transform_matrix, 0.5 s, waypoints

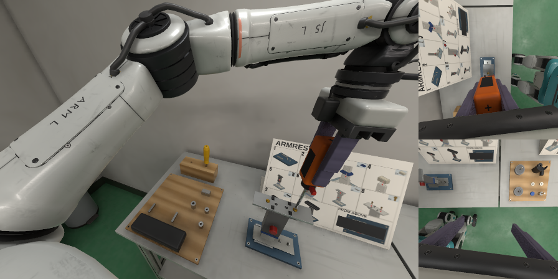R 344 -375 331, 0 0 -100, 0 -100 0, 128. L 459 -49 333, -2 -1 -100, -96 -28 2, 42. Base. Head 30 32. Camera 149 44 557, 74 42 -53, 49 -87 0
right matrix: 1.000 -0.001 -0.001 0.344 -0.001 -1.000 0.000 -0.375 -0.001 0.000 -1.000 0.331; gripper: 0.128
left matrix: 0.277 -0.961 -0.018 0.459 -0.961 -0.277 -0.011 -0.049 0.006 0.020 -1.000 0.333; gripper: 0.042
base: 0.000 0.000 0.000
head: 0.516 0.557

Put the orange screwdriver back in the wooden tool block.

right matrix: 1.000 -0.001 0.000 0.344 -0.001 -1.000 0.000 -0.375 0.000 0.000 -1.000 0.331
left matrix: 0.257 -0.966 -0.015 0.429 -0.966 -0.257 -0.010 -0.018 0.006 0.017 -1.000 0.376; gripper: 0.032
head: 0.514 0.558
